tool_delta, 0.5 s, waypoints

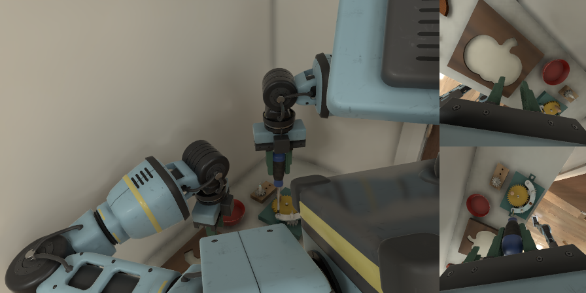R 95 497 624, 0 100 1, 100 0 1, 29. L -63 578 518, 0 100 9, 29 -9 95, 33. Base. Camera 695, -5 56 83, 100 9 0

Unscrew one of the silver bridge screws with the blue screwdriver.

R501501508500499536471 L500500500 B500500500
